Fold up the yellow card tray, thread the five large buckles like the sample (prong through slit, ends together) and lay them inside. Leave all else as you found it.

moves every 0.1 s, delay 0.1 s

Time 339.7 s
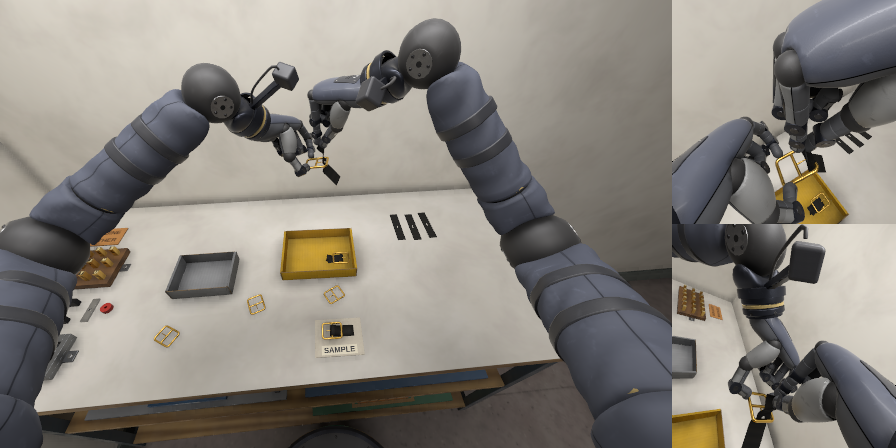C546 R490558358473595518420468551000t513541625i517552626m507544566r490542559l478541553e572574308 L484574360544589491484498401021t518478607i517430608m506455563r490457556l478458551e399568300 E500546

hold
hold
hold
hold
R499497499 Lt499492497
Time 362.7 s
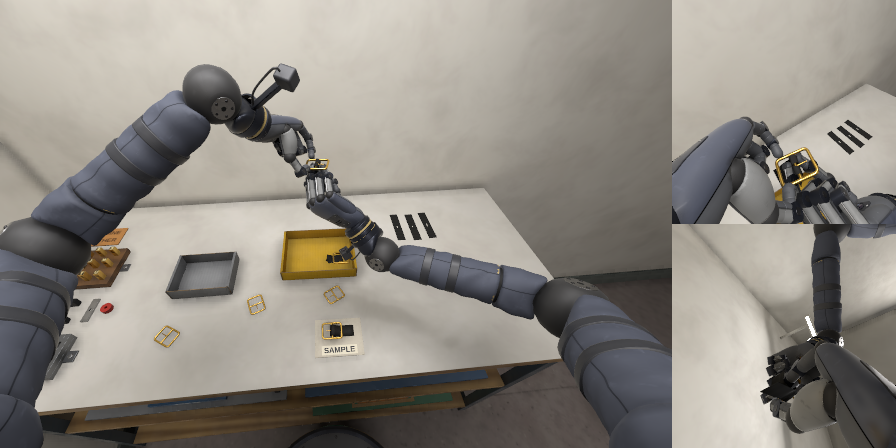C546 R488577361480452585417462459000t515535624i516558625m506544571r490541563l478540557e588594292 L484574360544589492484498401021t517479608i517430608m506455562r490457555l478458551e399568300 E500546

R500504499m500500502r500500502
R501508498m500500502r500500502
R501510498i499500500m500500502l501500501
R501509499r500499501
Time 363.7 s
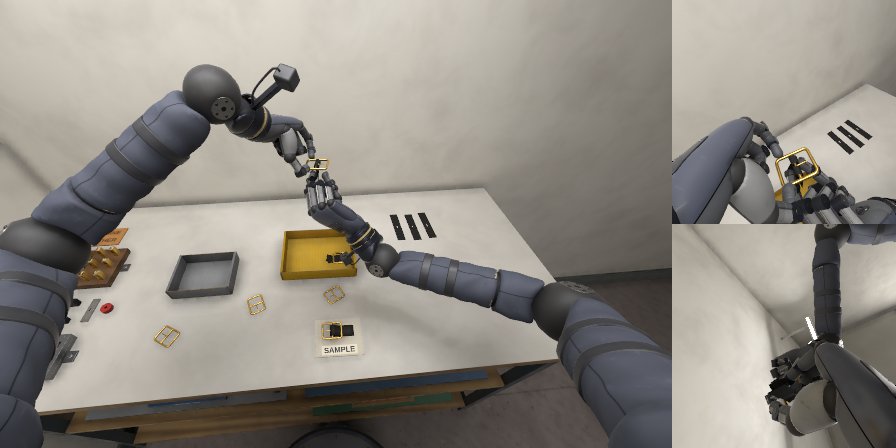C546 R488582361480452585417462459005t515533624i515561625m506544574r490540566l478539560e588596292 L484574360544589492484498401021t517479608i517430608m506455562r490457555l478458551e399568300 E500546

R501503499
R501507499
R502511499
R502513499
R502515499
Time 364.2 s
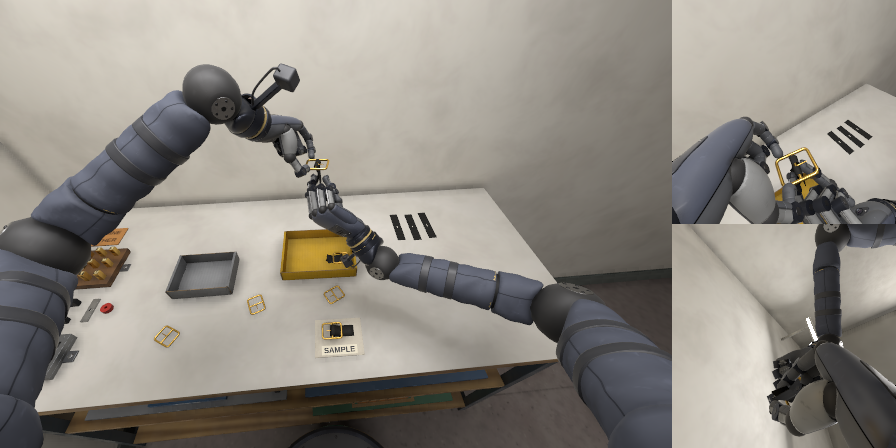C546 R489584360480452585417462459005t515533624i515561625m506544574r490540566l478539560e588596291 L484574360544589492484498401021t517479608i517430608m506455562r490457555l478458551e399568300 E500546

R501517499
R501513499
hold
R500500500
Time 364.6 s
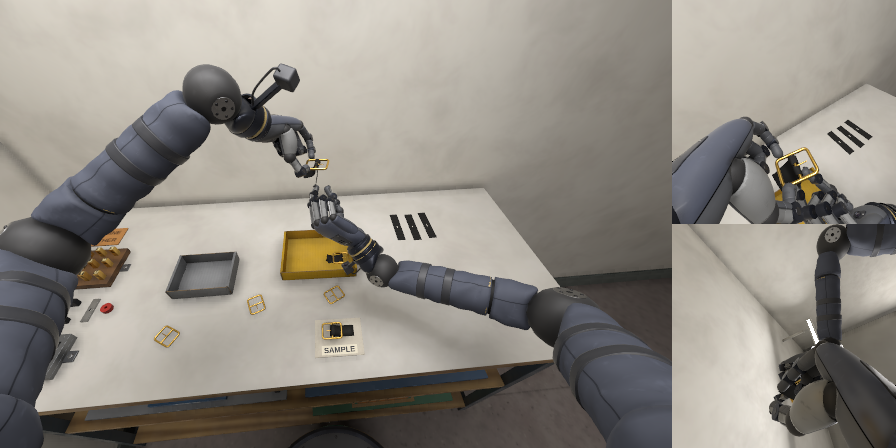C546 R490591360480452585417462459005t515533624i515561625m506544574r490540566l478539560e587598290 L484574360544589492484498401021t517479608i517430608m506455562r490457555l478458551e399568300 E500546

hold
hold
hold
hold
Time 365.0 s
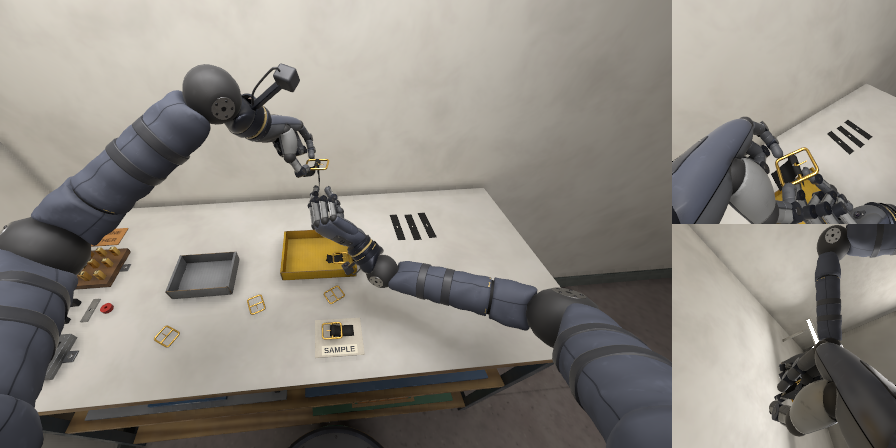C546 R490591360480452585417462459005t515533624i515561625m506544574r490540566l478539560e587598290 L484574360544589492484498401021t517479608i517430608m506455562r490457555l478458551e399568300 E500546

R499499500
hold
hold
hold
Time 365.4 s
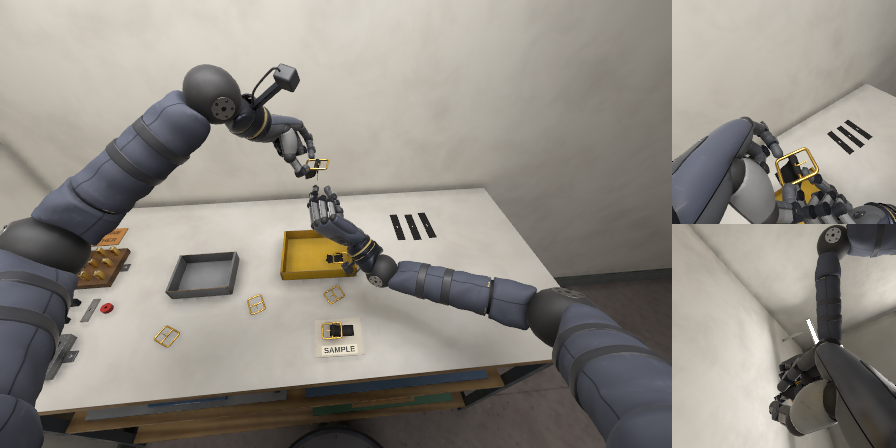C546 R489591360480452585417462459005t515533624i515561625m506544574r490540566l478539560e586598291 L484574360544589492484498401021t517479608i517430608m506455562r490457555l478458551e399568300 E500546

hold
hold
hold
hold
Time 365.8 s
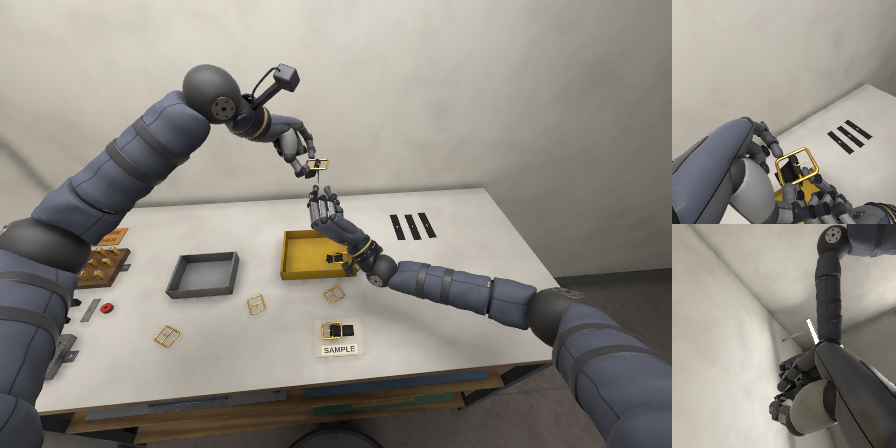C546 R489591360480452585417462459005t515533624i515561625m506544574r490540566l478539560e586598291 L484574360544589492484498401021t517479608i517430608m506455562r490457555l478458551e399568300 E500546

Lt501491497m500500501
R501502497t500495500i500505500
R502508493
R503513486
R505516479
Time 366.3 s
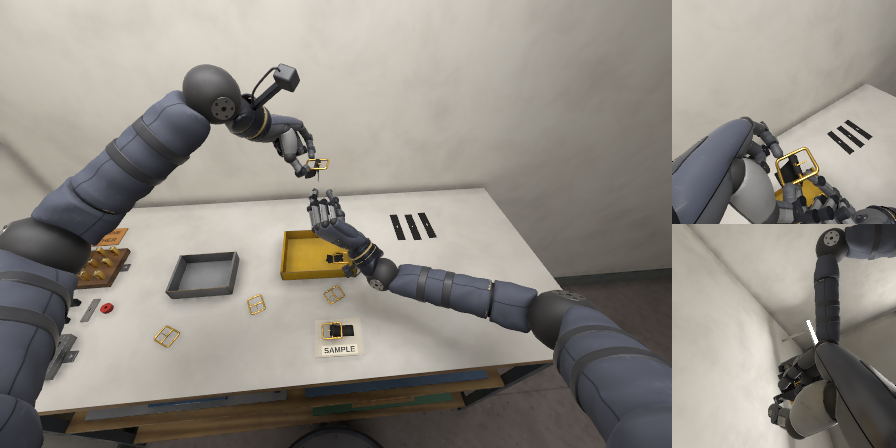C546 R490593358480452585417462459011t515528624i516565625m506544574r490540566l478539560e587599290 L484574360544589492484498401021t518479608i517430608m506455563r490457555l478458551e399568300 E500546

R513514476495502499500
R527505479484505497500
R535496483475507496500 L500502499500498500500
R535494487472507496500e541489470 L499507498500493500500
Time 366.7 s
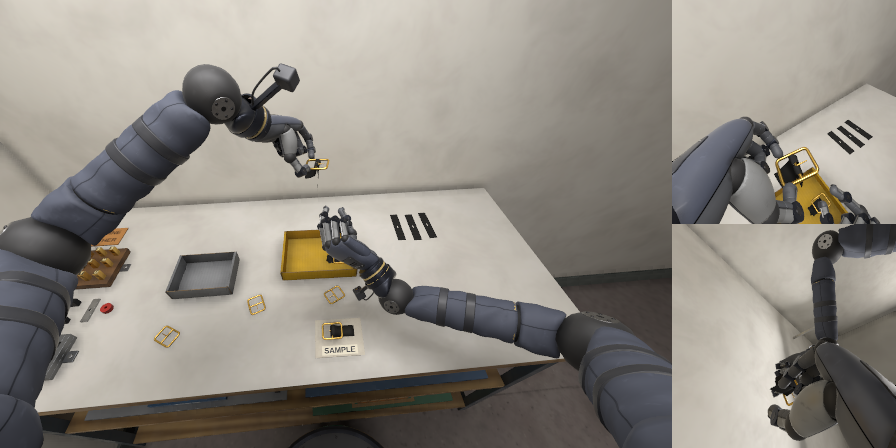C546 R498598349484467593414459470012t515528624i516566625m506544574r490540566l478539560e596601281 L484575360544589492485498401021t518479608i517430608m506455563r490457555l478458551e399568299 E500546

R532495491473507496500 L496516498500487501500
R528496495474507497500 L492531498500482502500
R526497497473506498500e525469497 L489542497501478502500
R527496499472507499500e523459505 L488549497500477502500
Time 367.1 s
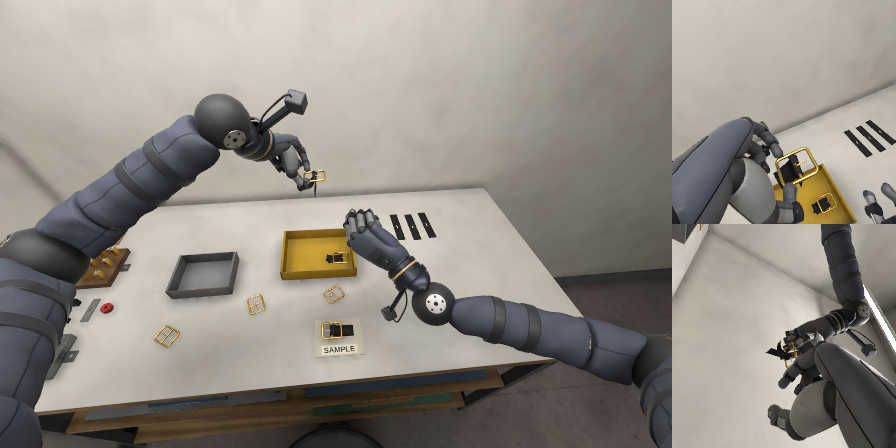C546 R512597346493507600410456496012t515528624i516566625m506544574r490540566l478539560e611596271 L482584360543590501506498400021t518479608i517430608m506455563r490457555l478458551e397571298 E500546

R529497500471508499500e520457505 L489552497500478502500
R528499501470508500500e517458504 L490553496500478502500
R527499502470508501500 L490552496500479501500i501509496
R527499502470508502500 L490552497500480501500e508524492
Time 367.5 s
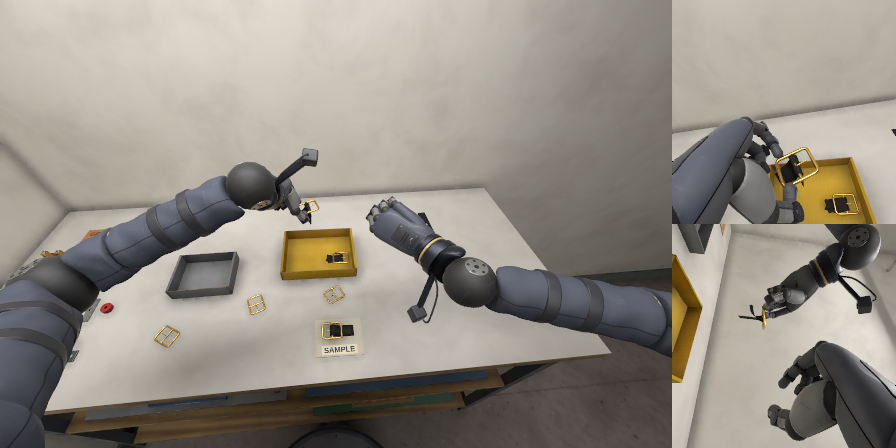C546 R524597346503547588411462524012t515528624i516566625m506544574r490540566l478539560e620578273 L477607359538591515539499408021t518479608i517430608m506455563r490457555l478458551e397582294 E500546

R526499503470508503500 L490553498499480502500e511523494
R525499504470508503500 L492553498499481502500e514525494
R524499504470508504500 L494551498499482502500e515524494
R523499504470508506500 L496541498500486501500
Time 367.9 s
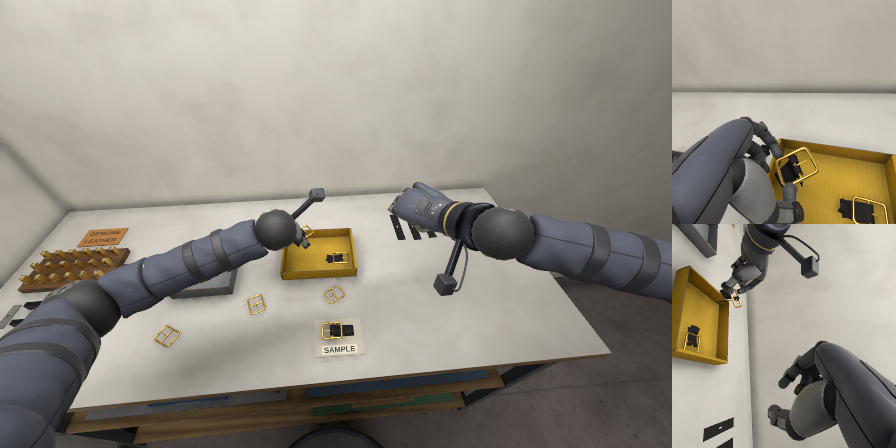C546 R536597347510580559416474549012t515528624i516566625m506544574r490540566l478539560e624562273 L472630358531592524564499423021t518479608i517430608m506455563r490457555l478458551e401593290 E500546

R522499505471508507500 L498528499500490501500t501490496i502510496
R519500505471508507500 L499514499t501491496
R515500504472507507500 L500504500500498500500t500491497
R510500503478506507500
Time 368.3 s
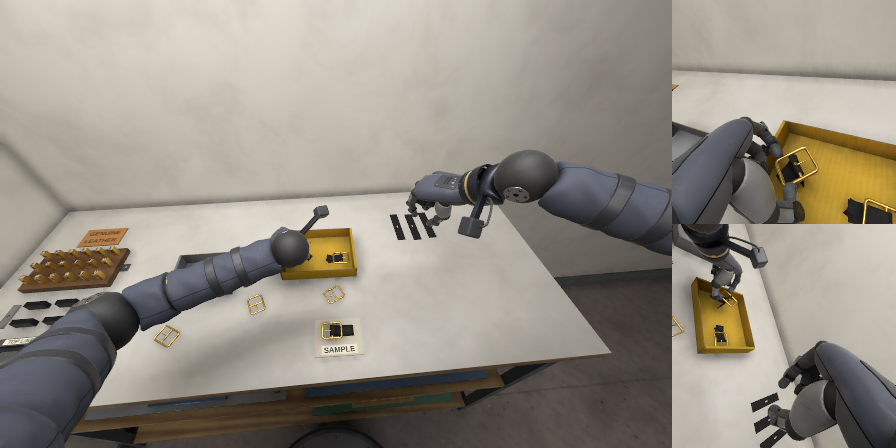C546 R545598348506598519425491566012t515528624i516566625m506544574r490540566l478539560e624554274 L471640358526592528573500432021t519479607i517430608m506455563r490457555l478458551e406599289 E500546

R505500502485504505500
R502500501492502503500 L500499499
hold
R500500499
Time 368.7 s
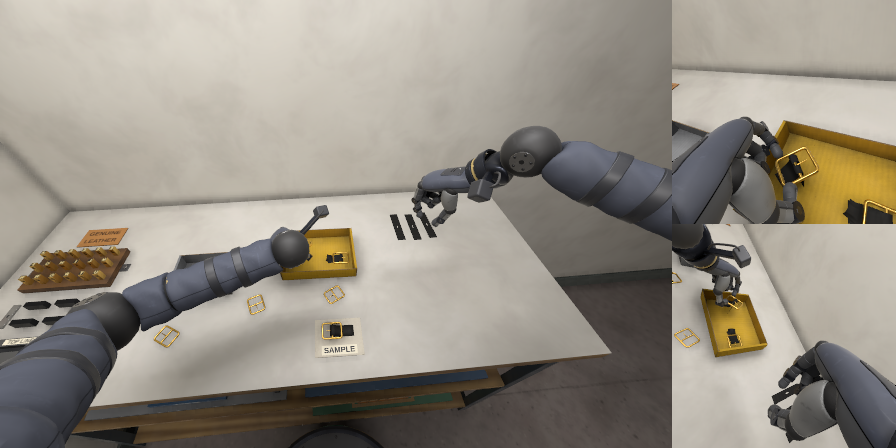C546 R547598348500600500429500570012t515528624i516566625m506544574r490540566l478539560e622553276 L471640358526592528573500432021t518479607i517430608m506455563r490457555l478458551e406599288 E500546

hold
hold
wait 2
L499500501
hold
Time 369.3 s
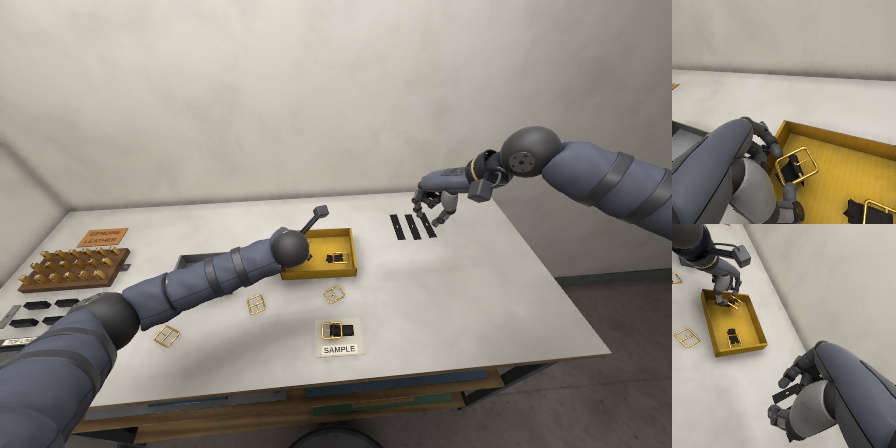C546 R547598348500600500429500570012t515528624i516566625m506544574r490540566l478539560e622553276 L471640358526592528573500432021t518479607i517430608m506455563r490457555l478458551e406599289 E500546

hold
L501500500
L504504503
L507508507
L510510511
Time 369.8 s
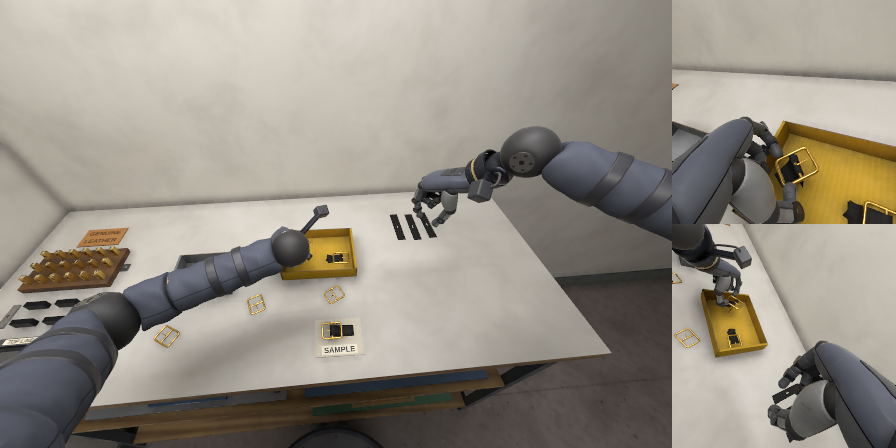C546 R547598348500600500429500570012t515528624i516566625m506544574r490540566l478539560e623553276 L472641359527592528573500432021t518479607i517430608m506455563r490457555l478458551e407599289 E500546

L513511514
L514513515
L513515515t499490497
L511516512t499491497e516501505
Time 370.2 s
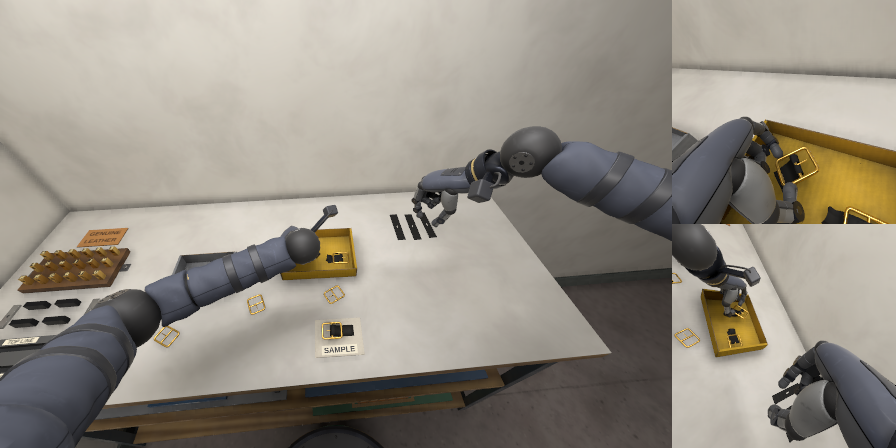C546 R547598348500600500429500570012t515528624i516566625m506544574r490540566l478539560e622553276 L477646364526592528573499432021t518479607i517430608m506455563r490457555l478458551e414601291 E500546

L509516509t500489496i502511495e513501504
L506512507t501487495i502513494
L503508504t500491497i501510496
L502504502
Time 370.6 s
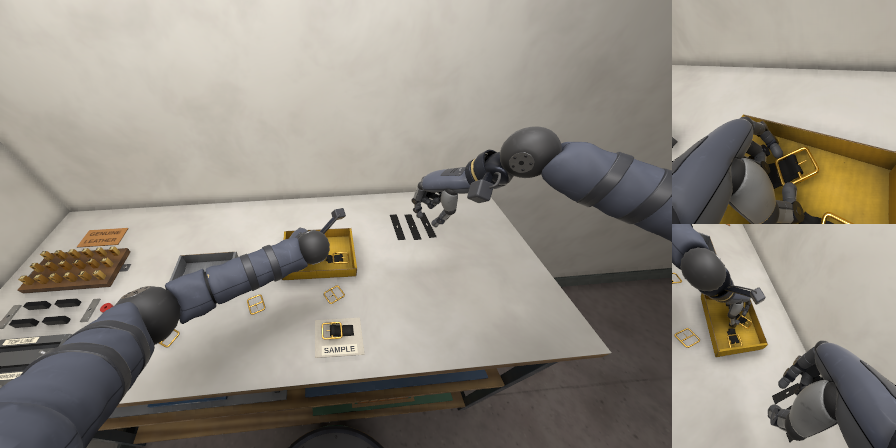C546 R547598348500600500429500570012t515528624i516566625m506544574r490540566l478539560e622553276 L481653369526592528573499432021t518479607i517430608m506455563r490457555l478458551e420602293 E500546

L500501500
Lt500490496i502511495
Lt500491497i502510496
hold
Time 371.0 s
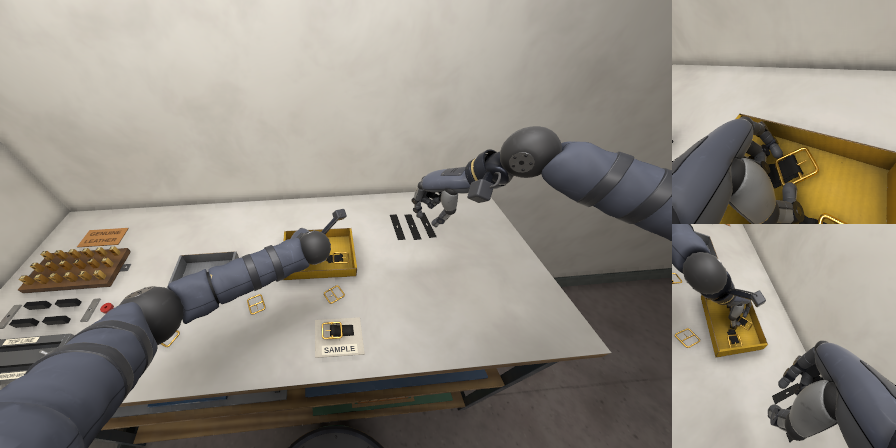C546 R547598348500600500429500570012t515528624i516566625m506544574r490540566l478539560e622553277 L481653369527592528573500432021t518479607i517430608m506455563r490457555l478458551e421602293 E500546

hold
Lt499492497i501509496r500500501
Lt499497498i500503498m500501505r500500503l501502503
Lt498502500i499496499m500501506r500502508l501502505
Lt498504500i500494500m500502508r500502505
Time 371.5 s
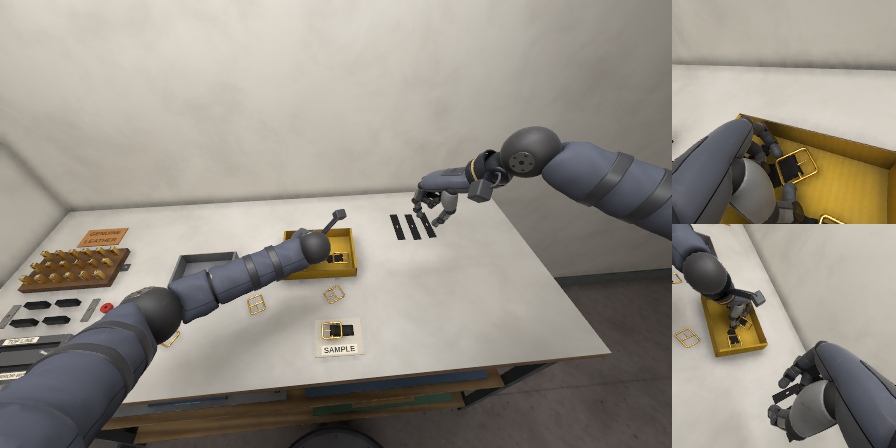C546 R547598348500600500429500570012t515528624i516566625m506544574r490540566l478539560e622553276 L481653369526592528573500432021t518478607i517430608m506455564r490457557l478458552e421602293 E500546

Lt498505500i499493500m500501507r500501503l500501503
Lt498503500i500496500r500500502
Lt499502500l500500502
Lr500500502
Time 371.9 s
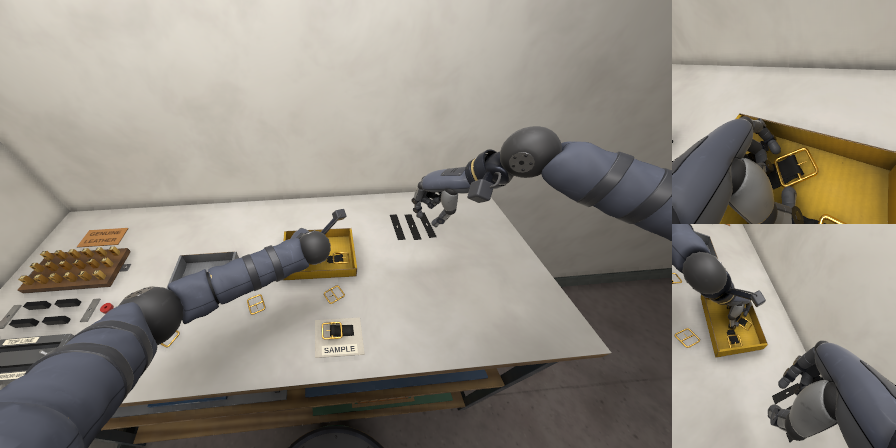C546 R547598348500600500429500570012t515528624i516566625m506544574r490540566l478539560e623553276 L481654369526592528573500432028t515482607i516423608m506457574r490459563l478461557e421602293 E500546

L500497500t500501499i500501500r500500502l500500502
L500492500
L500479500t501500500r500501501l501500501
L500463500r500501501l501500501
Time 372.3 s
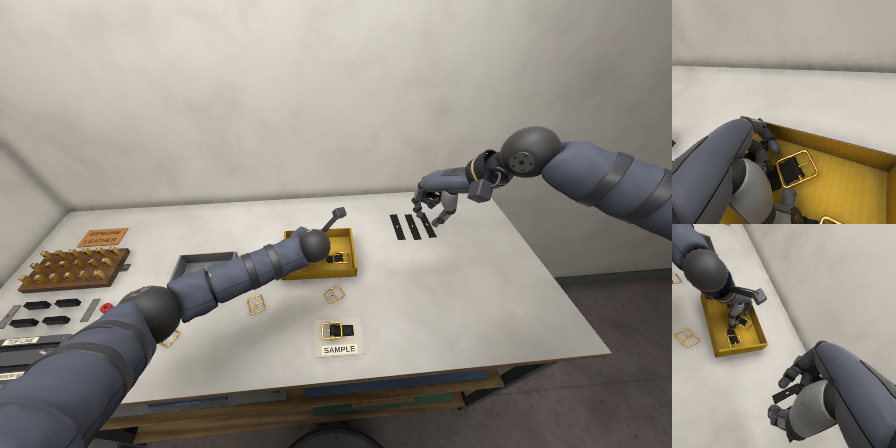C546 R547598348500600500429500570012t515528624i516566625m506544574r490540566l478539560e622553276 L481651369526592528573500432028t516483606i516424608m506457574r490459565l478460559e420602293 E500546

L500451500e494482511
L500446500e494478513
L500457500
L500480500
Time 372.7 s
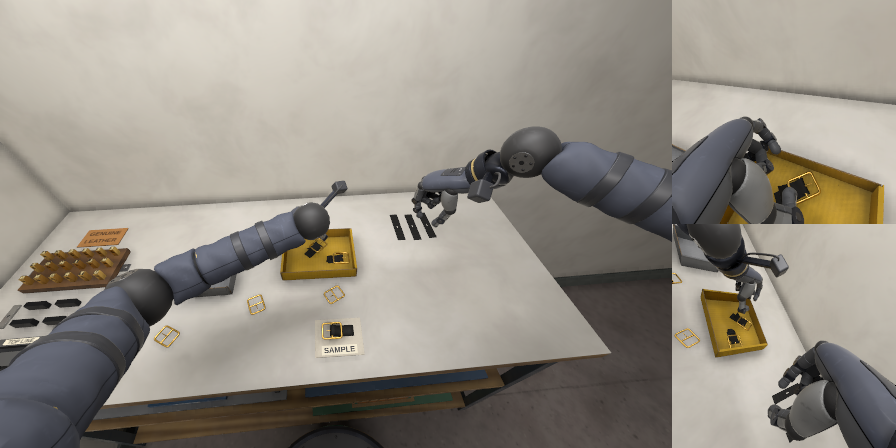C546 R547598348500600500429500570012t515528624i516566625m506544574r490540566l478539560e623553276 L481630369527592528573500432028t516483607i516424608m506457574r490460566l479461559e418595297 E500546

hold
hold
L499510499496497503500t500495500i500504500
L498519497493494506500t501488500i501512500
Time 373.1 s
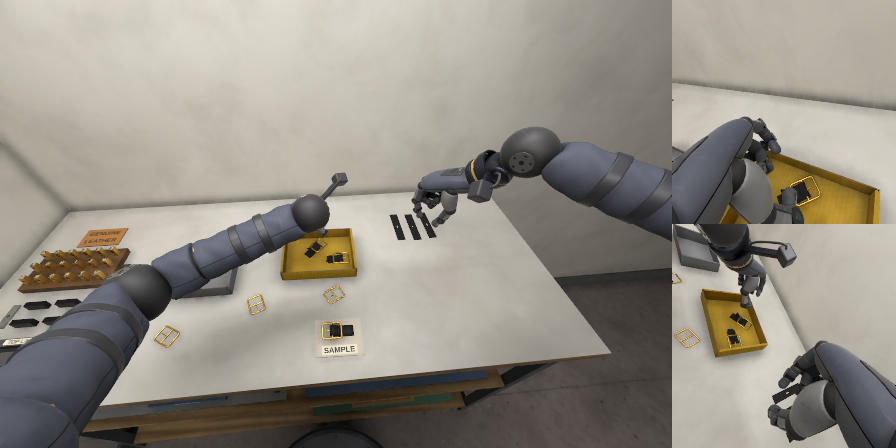C546 R547598348500600500429500570012t515528624i516566625m506544574r490540566l478539560e623553276 L481628369526593527574499432028t516483607i516424608m506457574r490460566l479461559e418593298 E500546

L498523497491493507500t501488500i501512500
L497523497491492507500i501510500
L497523497491492507500
L497523497492493507500t500496500
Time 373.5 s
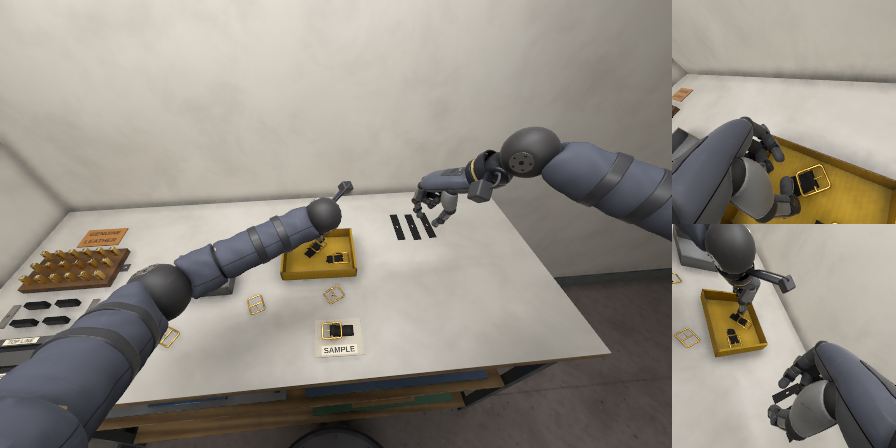C546 R547598348500600500429500570012t515528624i516566625m506544574r490540566l478539560e622553276 L479638368514598517581499441009t517470607i518437608m506457574r490460566l479461559e425595299 E500546

L498523497t500503498i501504498r500500499
L498522498499499502500t500501500i500501500r500499500e505504498
L498518498t500500499i500502499r500499500e501503498
L498512498t501492497i501507497m500500498r500500498l500500498
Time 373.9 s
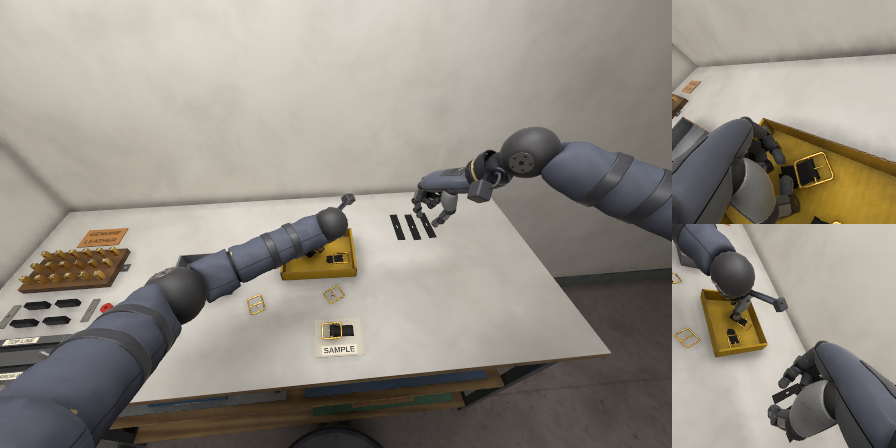C546 R547598348500600500429500570012t515528624i516566625m506544574r490540566l478539560e622553276 L478648367507599512584500445007t517470606i518440607m506457574r490460566l479460559e431597299 E500546

L498511497t500498500i500501500m500500501r500501500l500501500
L497509496t501495499i501503499m500500499r500500499l500500499
L497508496t500501502i499495502m500500501r500500501l500500501
L497507497
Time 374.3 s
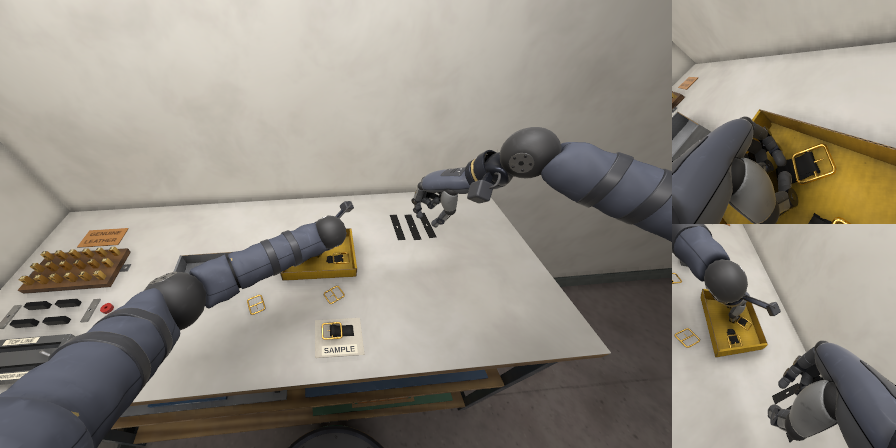C546 R547598348500600500429500570012t515528624i516566625m506544574r490540566l478539560e622553276 L477653365507599512584500445000t518465605i519443606m506457573r490460565l478461559e430599298 E500546

L498505498
L499503498
hold
Lt500502501
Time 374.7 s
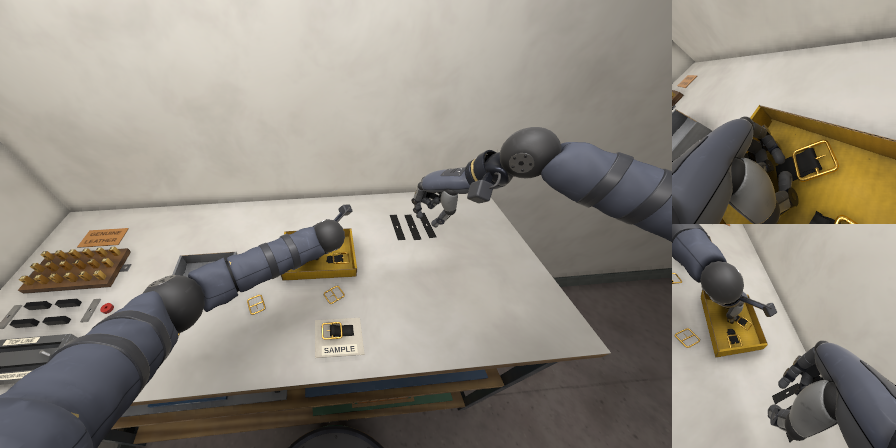C546 R547598348500600500429500570012t515528624i516566625m506544574r490540566l478539560e622553276 L477654365508599512583500445003t518466606i518440607m507457574r490460566l478461559e429600297 E500546

Lt499502501
Li500499501
Lt499502501
L499503498499500500500
L498504498t499502502
L498504498499499500500
L499503498i499498501
L499498499499500500500t499503502
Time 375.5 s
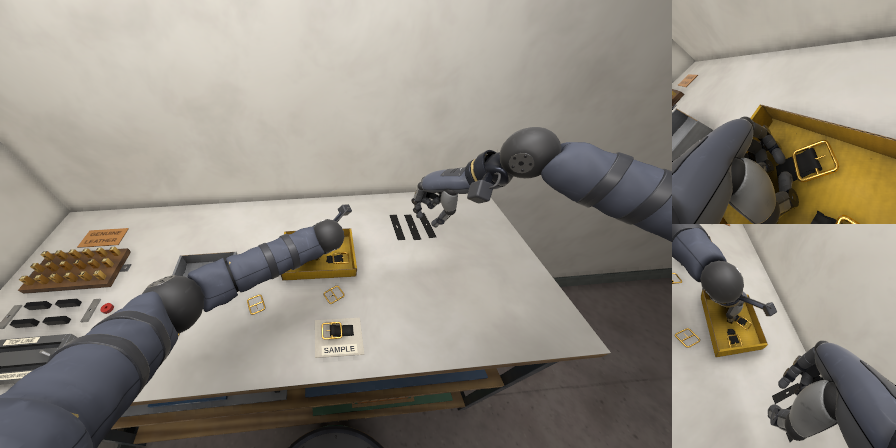C546 R547598348500600500429500570012t515528624i516566625m506544574r490540566l478539560e622553277 L476654364508599512584500446003t518466606i518440607m506457574r490460566l478461559e429600297 E500546

L500490500
L501473502
L502456503t500499500i500501500e496483511
L503447503t500498499e497478514
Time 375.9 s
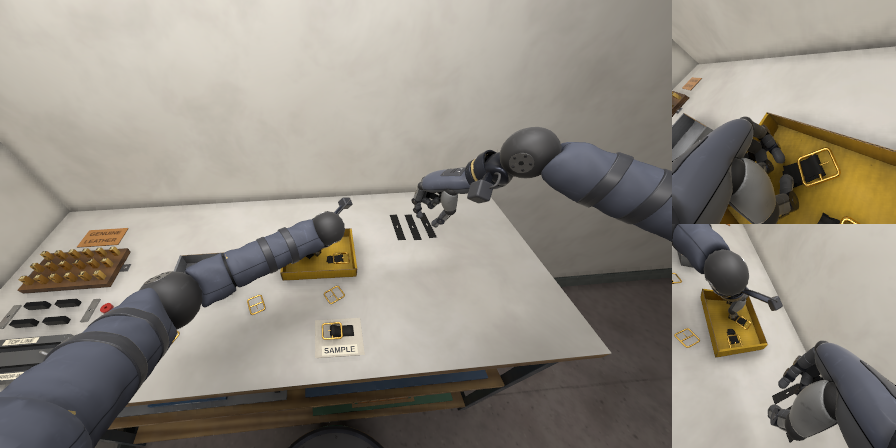C546 R547598348500600500429500570012t515528624i516566625m506544574r490540566l478539560e623553276 L477646364508599511584500445007t517469608i518438608m506457574r490460566l478461559e429598298 E500546

L503448503
L502468502
L501489501
hold
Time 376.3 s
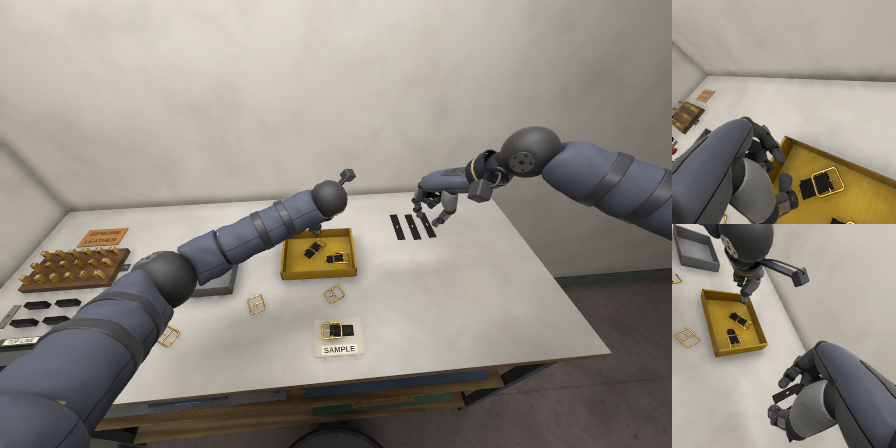C546 R547598348500600500429500570012t515528624i516566625m506544574r490540566l478539560e622553276 L478629365508599511584500445005t517467607i518439608m506457574r490460566l478461559e428590303 E500546

hold
R500498503500503500500 L499498498501506499500t500505500i499496500
R500498508499507500500 L497495496501513499500t500512500i499487499
R499503517499510501500 L491494492502520498500t499513501i499486499
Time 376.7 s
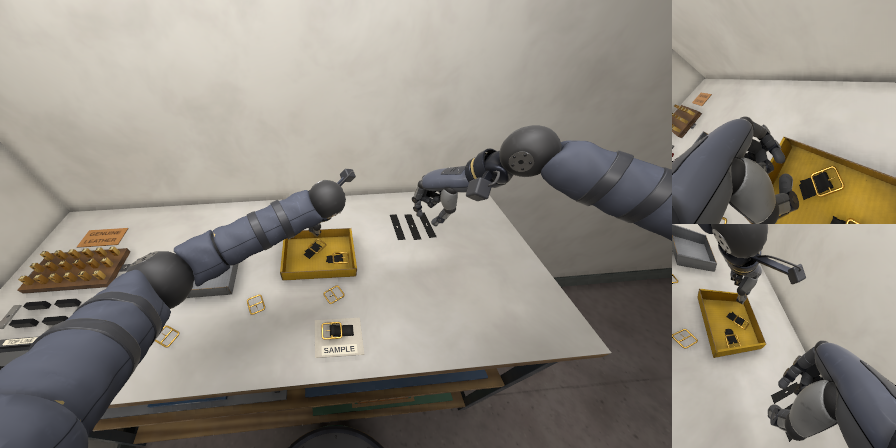C546 R547598349500600500431500572012t515528624i516566625m506544574r490540566l478539560e622553277 L477628365509599511580500440008t517470607i518436608m506457574r490460566l478461559e426590302 E500546

R499510525499512501500 L487496487503526497500t499510501
R499515527498512501500 L484498483502529496500t499505499i499496500e447497480
R499517526499511501500 L483499482502529496500t499502499e447494477
R500518525500510501500e488504514 L483501481502529496500t500501499e449493473
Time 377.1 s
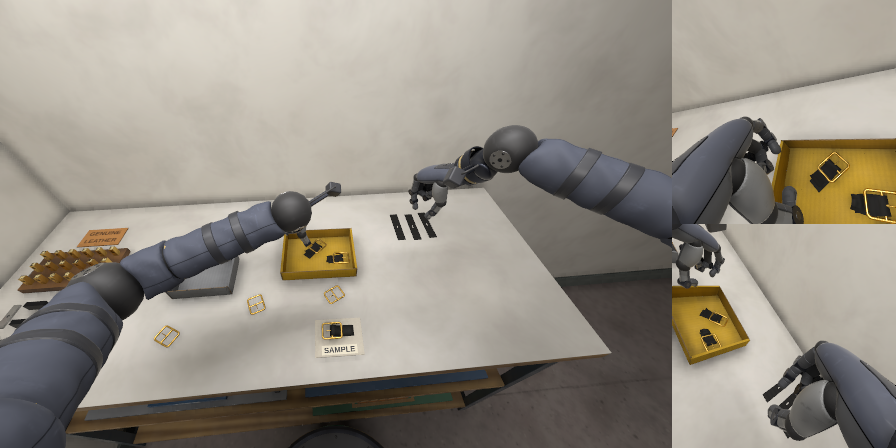C546 R547602359498600497444501583012t515528624i516566625m506544574r490540566l478539560e619555282 L472626359517598510552499414027t516482607i516424607m506457574r490460566l478461559e409590296 E500546

R501519525500509501500e488504514 L483503479501529496500e452491469
R501519525500509501500 L482503479501529496500
R500520524499509501500 L481504480500529495500
R500520524499509501500 L481505480500529495500
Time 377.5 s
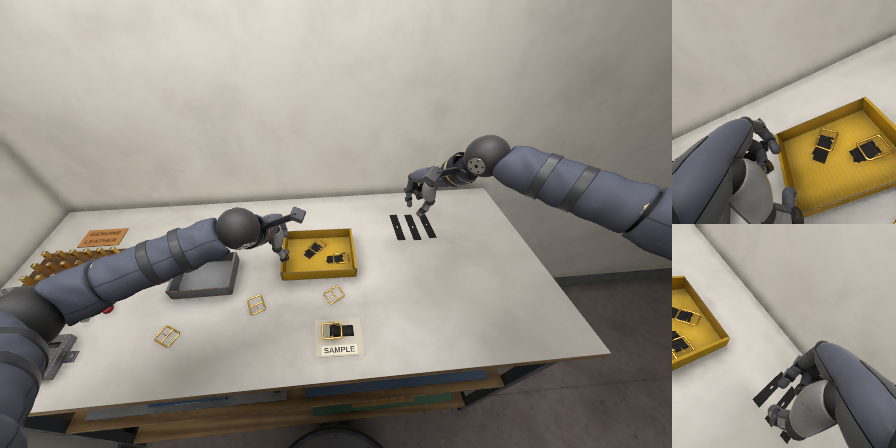C546 R547611370495600497456501590012t515528624i516566625m506544574r490540566l478539560e613557288 L465628350525597502510499401027t516483606i516424607m506457574r490460566l478461559e388586284 E500546

R500520524500509501500 L481506480499529495500
R501521523500509501500 L481507479499529496500
R501521522500509501500 L482507480499529496500
R500522522500509501500 L482508481498529496500
